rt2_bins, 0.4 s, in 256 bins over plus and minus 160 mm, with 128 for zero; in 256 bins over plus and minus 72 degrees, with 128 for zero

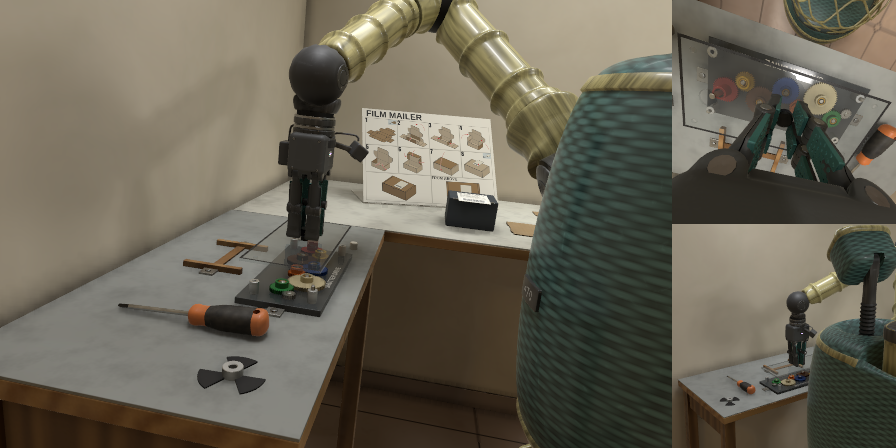R 508 -170 90, 1 -1 -100, 10 100 -1, 18. Base. Camera 405 589 293, 7 -97 -25, -99 -9 9

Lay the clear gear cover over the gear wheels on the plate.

0 128 128 121 128 128 128 254 128 128 128
